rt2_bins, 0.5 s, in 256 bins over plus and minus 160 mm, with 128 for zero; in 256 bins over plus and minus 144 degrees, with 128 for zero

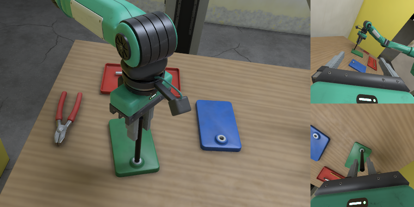R 754 -174 132, 0 -1 -100, 76 -65 1, 26. L 655 271 239, 19 -98 -7, -93 -20 32, 110. Camera 1148 -179 613, -69 5 -72, -1 100 8

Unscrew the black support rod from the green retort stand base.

0 128 128 128 128 128 130 254 128 128 128 128 128 128 0
